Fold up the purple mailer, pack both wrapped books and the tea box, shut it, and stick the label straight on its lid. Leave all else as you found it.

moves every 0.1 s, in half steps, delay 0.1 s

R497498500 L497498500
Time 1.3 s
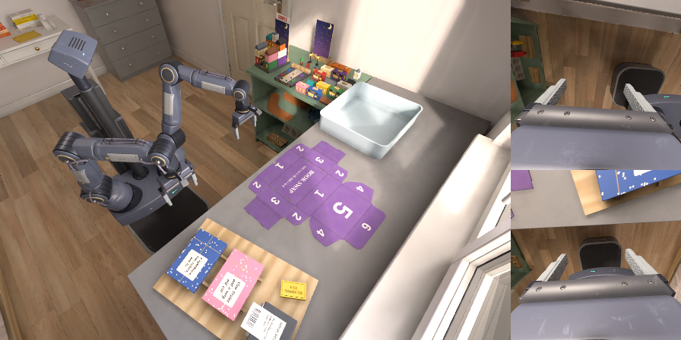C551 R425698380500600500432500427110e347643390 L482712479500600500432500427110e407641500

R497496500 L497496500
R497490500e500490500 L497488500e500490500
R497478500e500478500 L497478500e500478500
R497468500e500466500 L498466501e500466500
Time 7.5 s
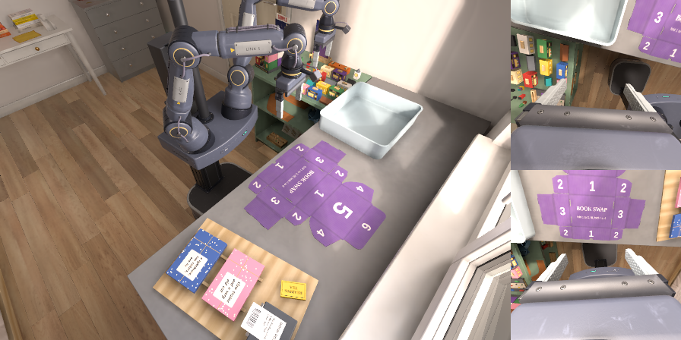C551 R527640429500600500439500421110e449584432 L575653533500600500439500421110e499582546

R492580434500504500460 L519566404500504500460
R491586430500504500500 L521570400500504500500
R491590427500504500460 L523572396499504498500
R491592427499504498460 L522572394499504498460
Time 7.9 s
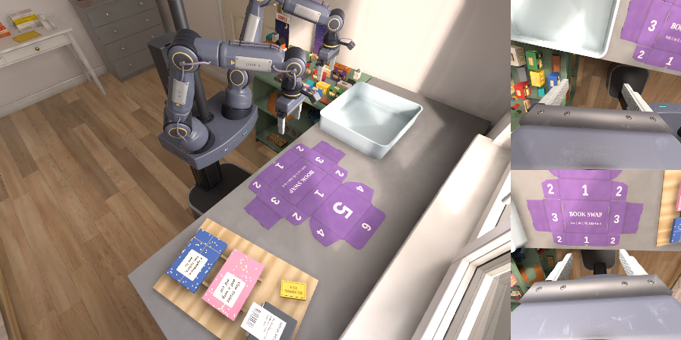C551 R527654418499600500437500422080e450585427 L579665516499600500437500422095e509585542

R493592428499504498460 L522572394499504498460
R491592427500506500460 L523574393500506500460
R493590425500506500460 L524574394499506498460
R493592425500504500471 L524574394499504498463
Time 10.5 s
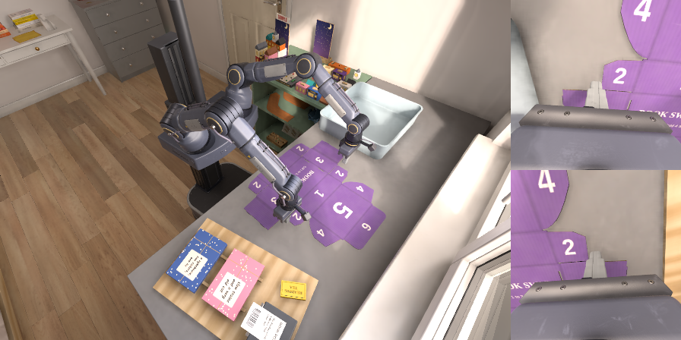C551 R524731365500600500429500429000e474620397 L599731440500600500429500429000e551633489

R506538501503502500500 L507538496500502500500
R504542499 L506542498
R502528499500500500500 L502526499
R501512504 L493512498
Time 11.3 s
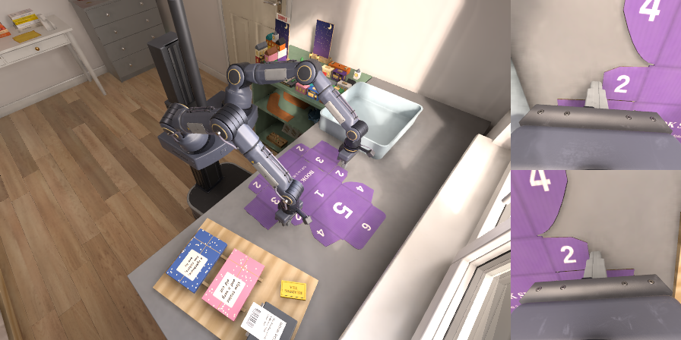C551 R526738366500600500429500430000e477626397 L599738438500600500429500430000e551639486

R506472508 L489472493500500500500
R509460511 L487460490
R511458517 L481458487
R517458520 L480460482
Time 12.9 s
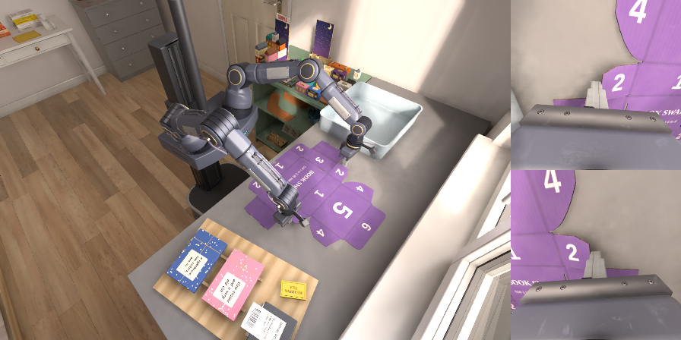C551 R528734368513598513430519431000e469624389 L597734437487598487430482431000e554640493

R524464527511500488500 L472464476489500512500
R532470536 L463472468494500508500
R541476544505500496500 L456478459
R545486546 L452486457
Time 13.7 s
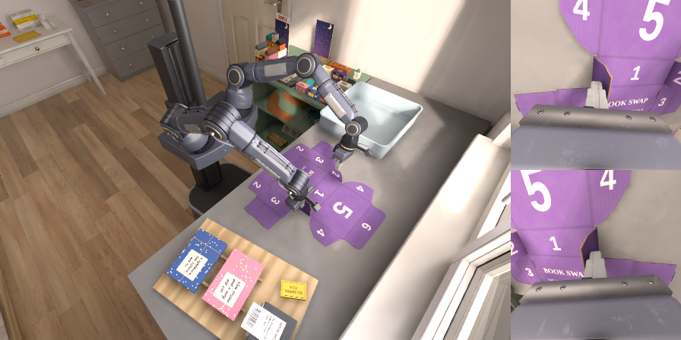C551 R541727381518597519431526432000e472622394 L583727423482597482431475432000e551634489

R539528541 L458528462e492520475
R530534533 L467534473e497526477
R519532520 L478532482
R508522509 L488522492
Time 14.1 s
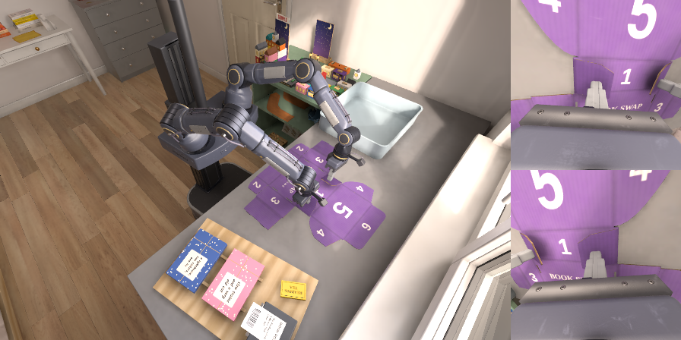C551 R549733389518597519431526432000e479627398 L576733416482597482431475432000e549637484

R501502502 L496502498
R488470492497500503500 L508470509502500496500
R478438482492500506500 L519438520506500492500
R464412472487500513500 L529412535511500485500
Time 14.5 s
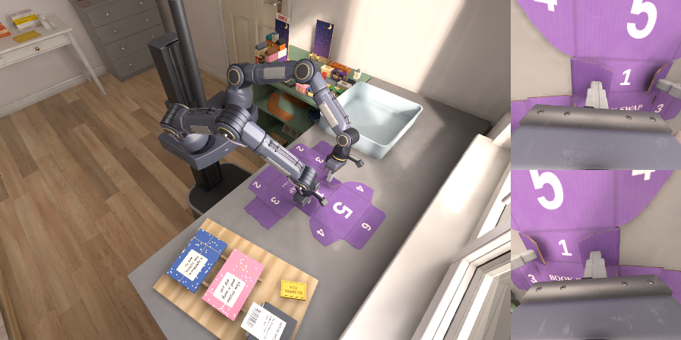C551 R547729387516597516431523432000e479624399 L577729417484597484431478432000e548634484

R451408473483500517500 L529406548516500484500
R429428486483500517500 L513426569516500484500
R410454507486500514500 L497454591514500486500
R396486528492500509500 L476488603510500490500
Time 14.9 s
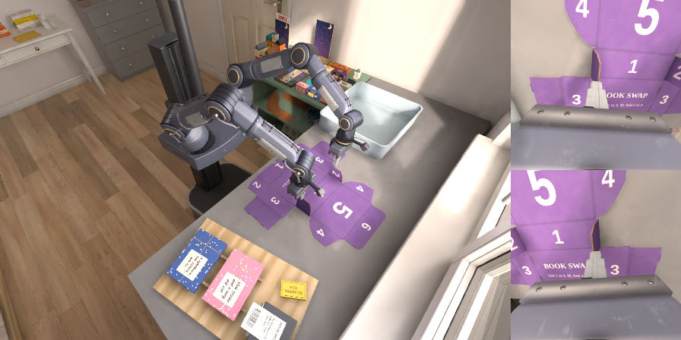C551 R537715384507600506429509430000e474614404 L581715427493600493429491430000e545623488

R395508540495500507500 L466508606506500495500
R394520544 L458520607503500497500
R393522547498500504500 L457522608503500497500
R393520547498500504500 L457520608503500497500
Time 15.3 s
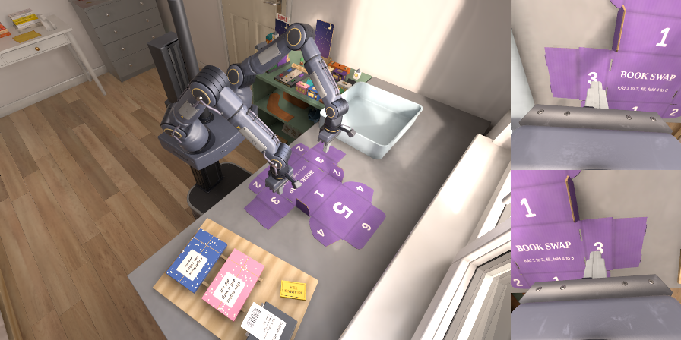C551 R513718392503600503429504430000e463600409 L573718451498600497429497430000e540608502

R395522548497500505500 L457522608503500497500
R399530547 L459530601503500497500
R405542545497500503500 L460542596503500497500
R429550533 L469550572
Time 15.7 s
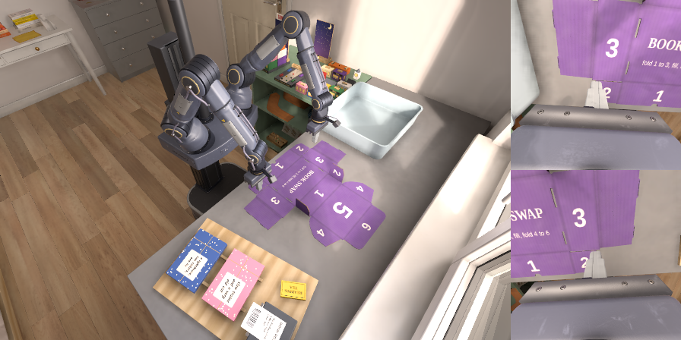C551 R495723401501600501429501430000e459595412 L565723470500600499429499430000e538603509

R454550523 L479552546503500500500
R475534510 L487534521
R490514503 L494512508
R498500501
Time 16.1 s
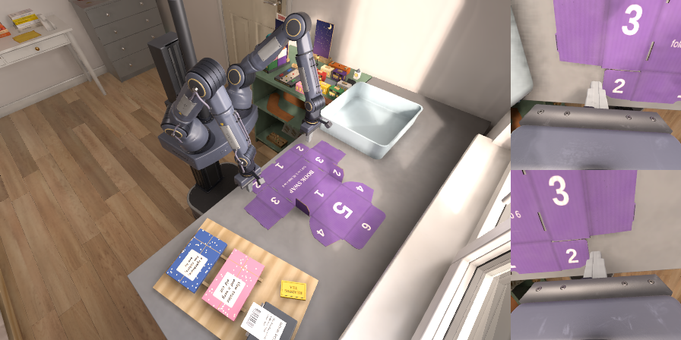C551 R486731404500600500429500430000e463598412 L561732478500600500429500430000e540604510

hold
hold
hold
L499500498
hold
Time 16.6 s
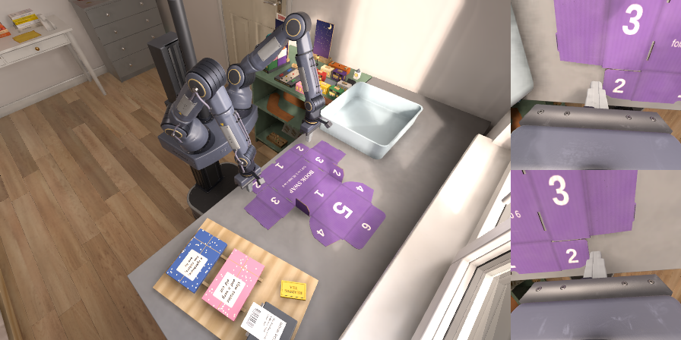C551 R486731404500600500429500430000e463598412 L562732478500600500429500430000e540604510

hold
hold
R497518500 L496516501
R496536498 L496532501499500498500
R497538500 L496534501
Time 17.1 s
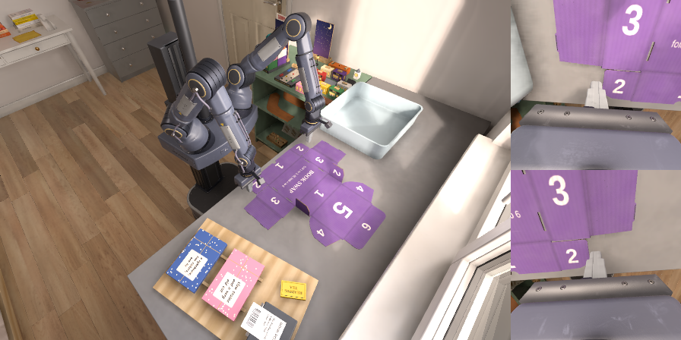C551 R486732404500600500429500430000e464599412 L561733478500600500429500430000e540605509

R498526501 L497524500
R501512504 L495512497
R505504506 L492504494
R509502511500498500500 L489502493
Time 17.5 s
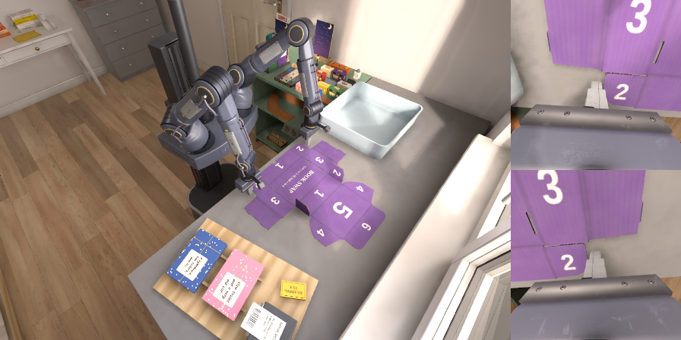C551 R486738404500600500428500430000e469603411 L561738478500600500429500430000e542608506

R513500513 L487498490
R512488511 L488486492
R506472508 L492472494
R509460511 L488460489
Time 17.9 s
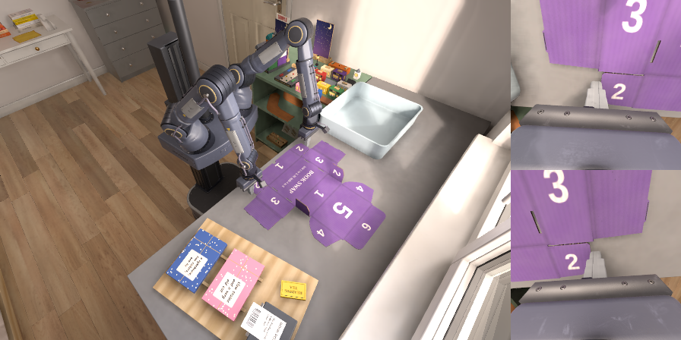C551 R488738405499600500429499430000e469603412 L560737477501600501429501430000e541608505

R511458514 L483458486
R516462516 L480462482
R516466516 L482466484
R503484503 L496486498
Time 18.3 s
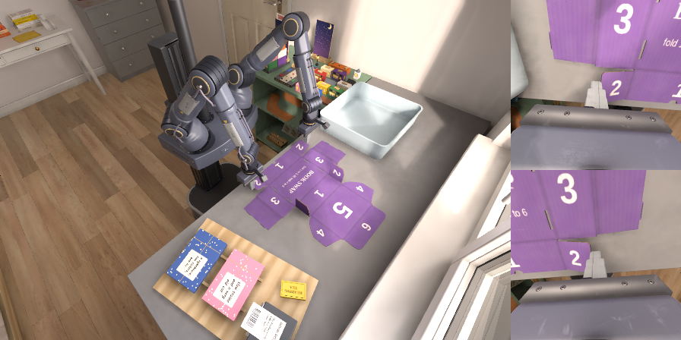C551 R489730407499600499429499430000e464597416 L558730476501600501429501430000e537602507

R486506486 L511508514
R478530479 L519530520
R482544484 L514542514498500501500
R491542495506500495500 L504540507495500507500
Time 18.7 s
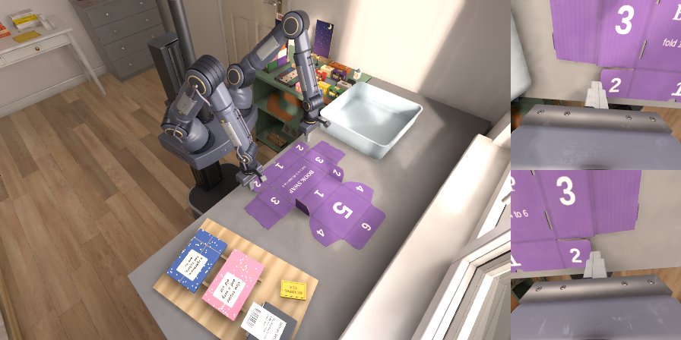C551 R487732405500600500429500429000e465599412 L560732477500600500429500430000e540605508

R498528501511500488500 L498528501489500512500
R504512507513500484500 L493512495487500513500
R509498511513500484500 L487500490485500513500
R514482514514500486500 L483482486485500513500
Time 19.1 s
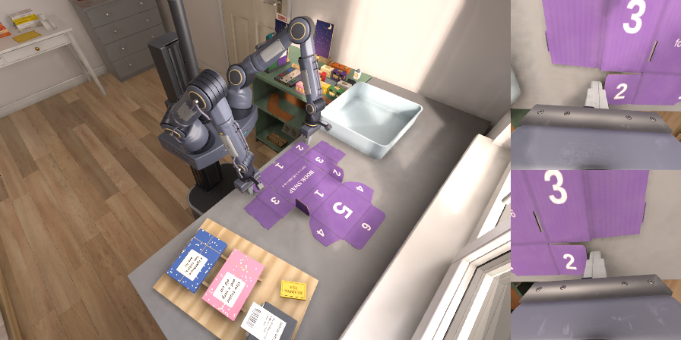C551 R487737405506600506429509430000e463603404 L560737478494600494429492430000e544609513

R516468516514500486500 L483468486486500514500
R519462520513500487500 L478462479487500513500
R525464524511500488500 L472464476489500512500
R532470533 L463470468
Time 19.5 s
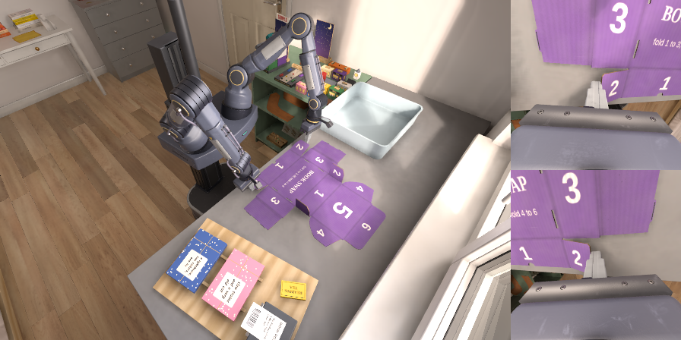C551 R489732407515598515431521431000e453601396 L558732475485598485431479431000e545609522

R542478541 L457478460
R544486544 L454486457
R545490546 L452490457e493494472
R543500545 L452500457e497500468
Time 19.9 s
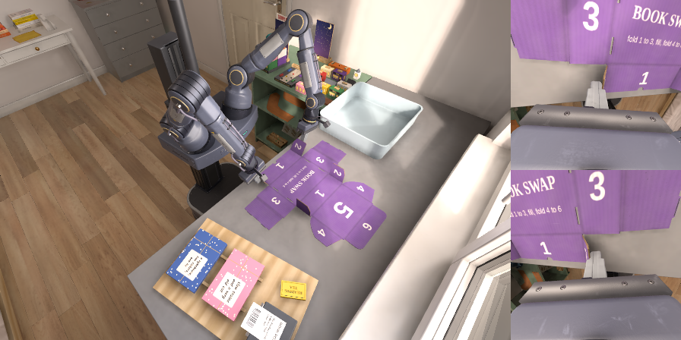C551 R497727415518597518431525432000e453599400 L551727468482597482431475432000e543606520

R543508545 L452508457e500504459
R543518542 L453518459e501510450
R539528538 L458526462e502516449
R530534530 L467534470e506522451
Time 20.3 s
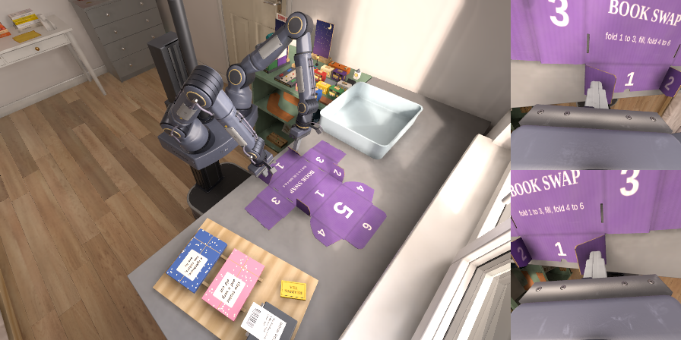C551 R506728424517597518431525432000e463601407 L541728459482597482431475432000e542607512

R519534520 L479534481e509524461
R509522511 L490522490e508518478
R500504503 L496506498e502506493
R489474493497500500500 L504480507502500499500e491486508
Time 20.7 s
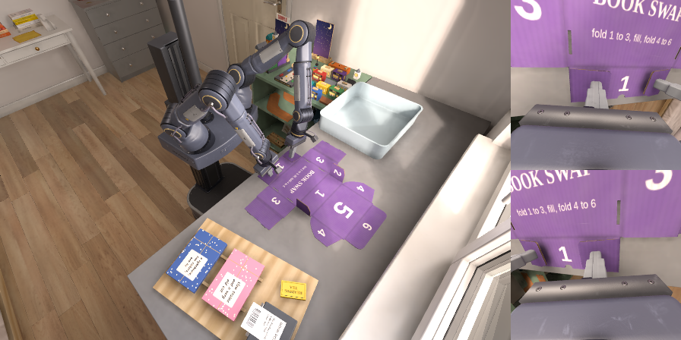C551 R511735428517597518431525432000e471606409 L537735454482597482431475432000e543610505

R480448485493500504500 L511456514505500496500
R472432479483502504500 L519436523508500491500
R469432479474502503500 L521426529511500488500
R471440480467502501500 L526420535513502484500
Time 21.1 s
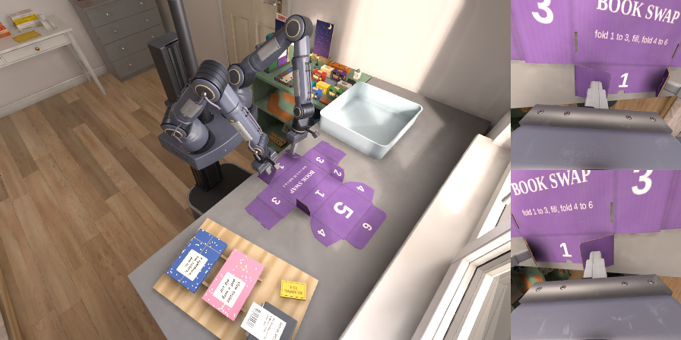C551 R508727426516598513431520431000e465598415 L539728457485598485431479431000e539604507

R474452485465502498540 L526426535514506483500
R477462488462504495500 L520442525513514487500
R478470492464504491500 L511462514510522490500
R485486497469502484500 L505478503506528492500
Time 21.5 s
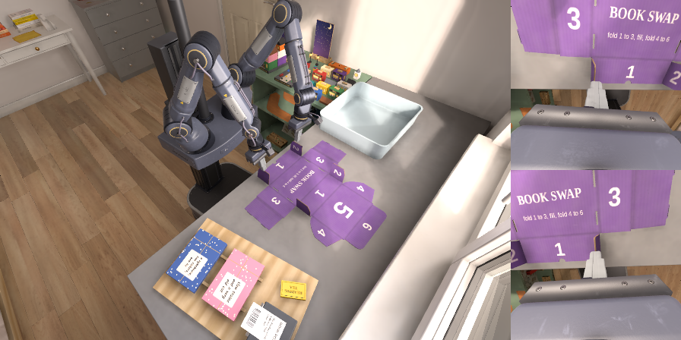C551 R502716422518598489430505429003e459588438 L544713463495600494426492433000e529594513

R488500502472500479500 L502484496505530493500
R489508506472500476500 L501488494502530496500
R491508508474500475500 L501488494502530496500
R492506506477500478500 L500490497502524496500
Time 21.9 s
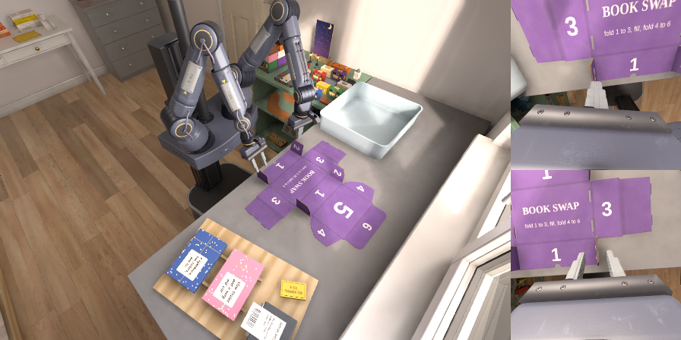C551 R500715422530591470429500430040e460591464 L545710463498600498414498449000e527593513

R493504504482500481500 L499492496502518496500
R494502502488500489500 L500496497502510499500
hold
R497500500
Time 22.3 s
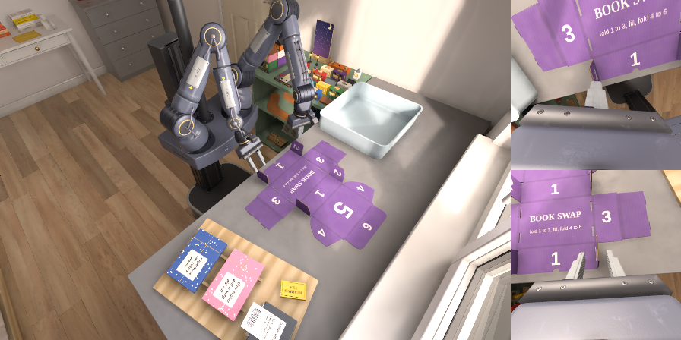C551 R499716423542581458429500430040e461602486 L546708462500600500408500462000e527593514

hold
hold
hold
L496498501
R497500500
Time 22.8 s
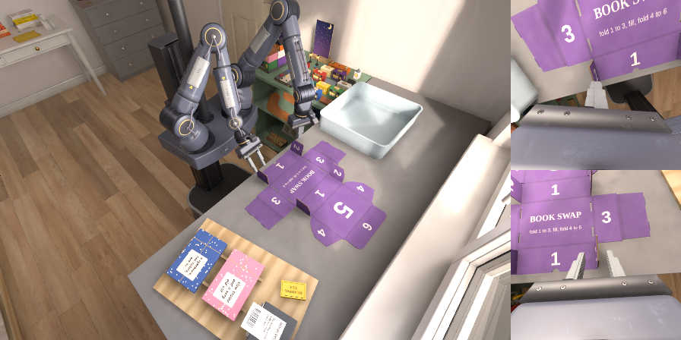C551 R499717423541581458429500430040e461602485 L546708462500600500408500461000e527593514

hold
hold
R499518498 L499498496500508497540
R502538499 L502498490500516497540
R502552499 L504498486500522497540
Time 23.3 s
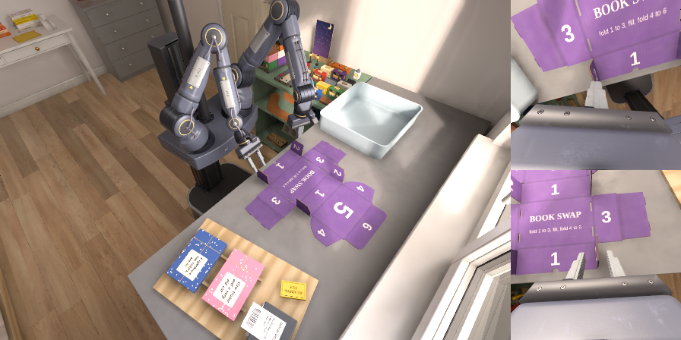C551 R499719423541581458429500430040e465605486 L546708462501600500407501464000e527593513

R502554499500500500484 L505498488500524497540
R498544501 L504496486500526497540
R496530501 L504496486499524498540
R497514500 L502498490499516498540
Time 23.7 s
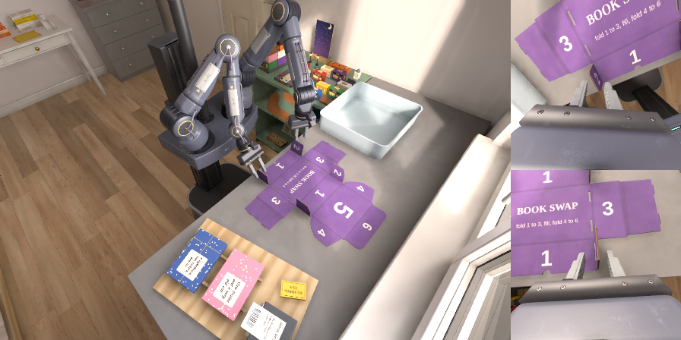C551 R499728423541581458429500430040e472614488 L547708460502600500402502479039e528594512

L500498497499506498540
L499498498499500498531
R497500500502500499476 L497498500
hold
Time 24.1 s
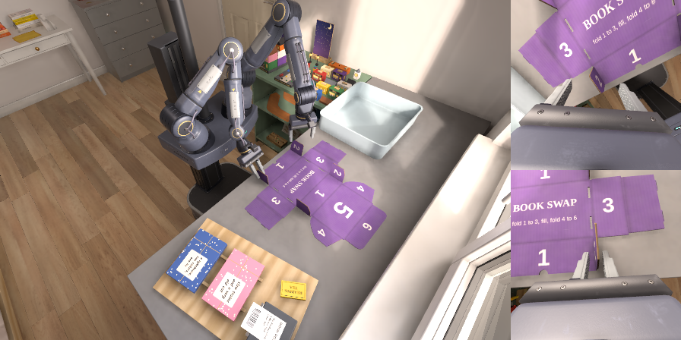C551 R499730423541581458429500430024e473616488 L548708458503600499401503485097e529594512

hold
hold
R497498500501500502500 L497498500502502499500
R495494497505498506500 L501498494502510499500
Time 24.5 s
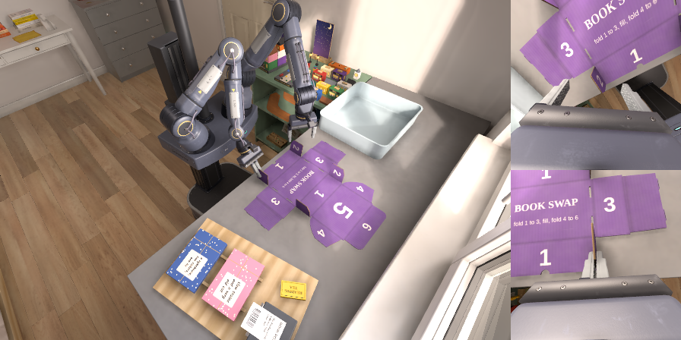C551 R499730423542581459429500430002e474615487 L548708458503600499401503485099e528594512

R489492493512498511500 L503498487500520497500
R483490486518496519500 L506498485500524497500
R479488478522496523500 L506496485500526497500
R474488472524496527500 L506496485500526497500
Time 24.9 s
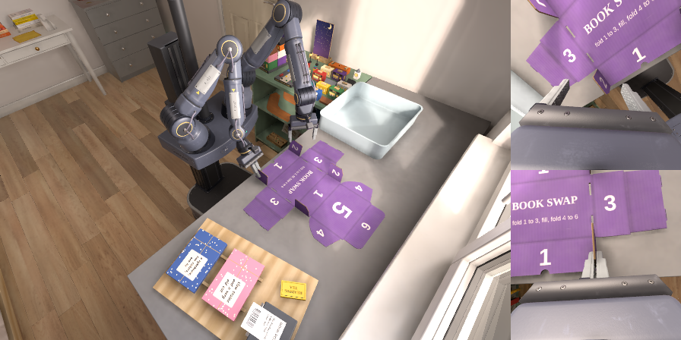C551 R498729422536586465430500428002e474607475 L549708457504600499400504496099e529595511

R473488470526496528500 L504496483497526497500
R476488473527496530500 L504496483497524497500
R484488477528496531500 L504496486500524497500
R490488485530498533500 L504498486500526497500
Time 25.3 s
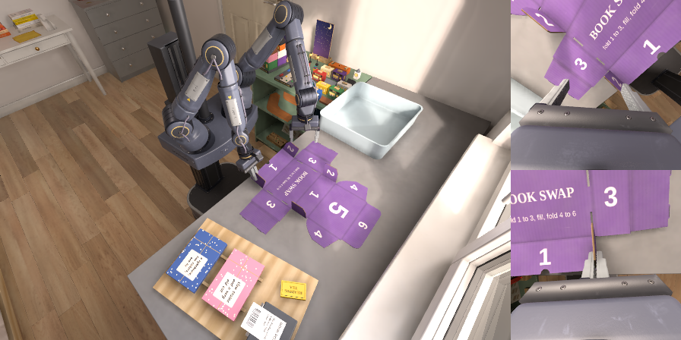C551 R493726415518597484434500425003e465593433 L550707453506600497402506516099e531596511

R496488493530500533500 L506498485500526497500
R499490498530502533500 L507496486499526496500
R500494503530502533500 L507496486499526496500
R500496503531502534500 L504498486500526497500
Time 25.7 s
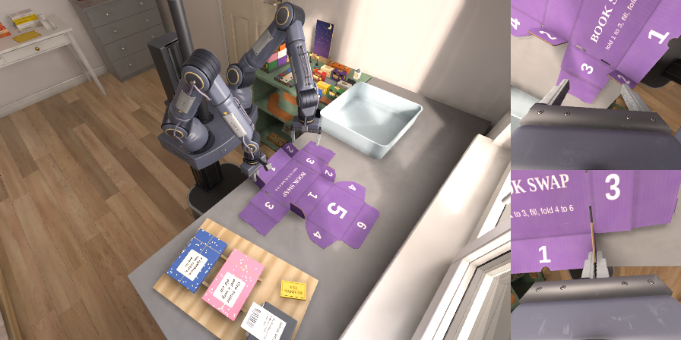C551 R493724413499600501435500424003e459594415 L552707450507600496406508532099e532597510

R500498503531502534500 L504498486500526497500
R501500502531500534500 L504498486500524497500
R500502503530500533500 L504496486497524497500
R500504503530500533500 L501498489496524495500
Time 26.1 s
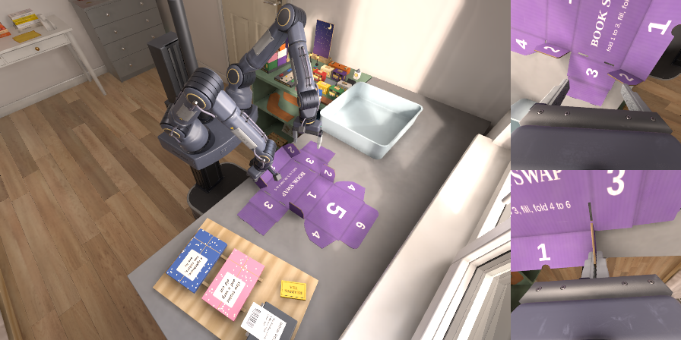C551 R494723413477595520434500425003e462602404 L553707447509599495413510549099e533599510

R500506503530500533500 L496502495496524493503
R500508503531500534500 L483506504494520489500
R500510503529500535500 L473508512493516488500
R499514506528500534500 L470510517491510489500
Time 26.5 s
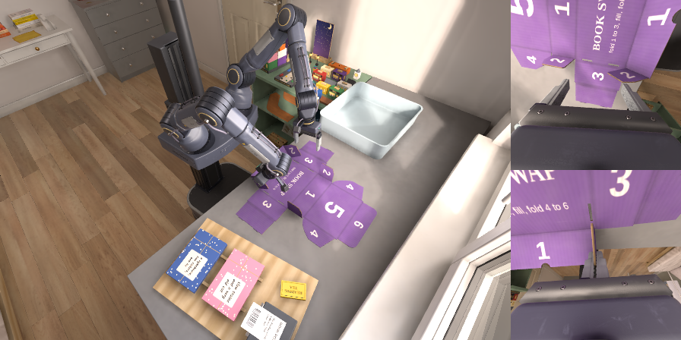C551 R495722412457582538434501425003e470614397 L552707446512599490423516562099e533598510

R498520507528500531500 L471510516492506491500
R496524508524502527500 L482506512
R496524508519502520500 L491500505499500498500
R495522509511500514500 L498498501
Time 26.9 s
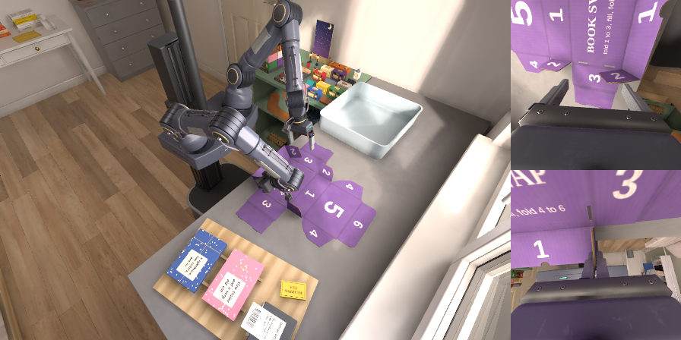C551 R496723412442563551434500425003e477629394 L547709449518597485428523565102e529595511

hold
hold
hold
hold
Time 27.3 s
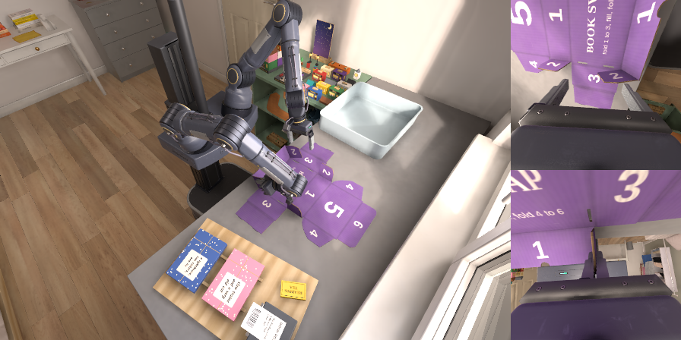C551 R496723411439558554434500425002e479633393 L547709449518597485427523565102e529595511

hold
L501498502
L503498500
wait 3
B504499500
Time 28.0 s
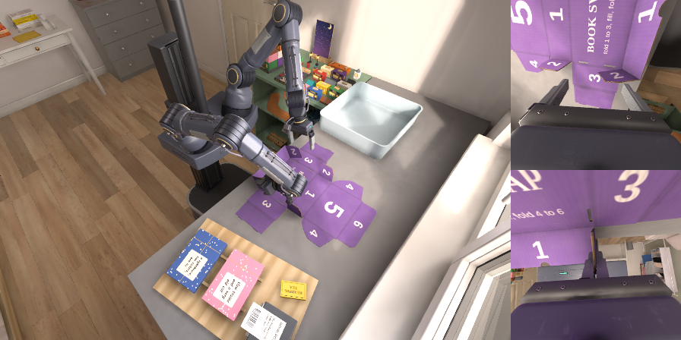C551 R496723412439558554434500425002e479633393 L547709449518597485427523565102e529595511

B515497500
L500500500 B526495500
L502502496500500500500 B530495500
B521497500
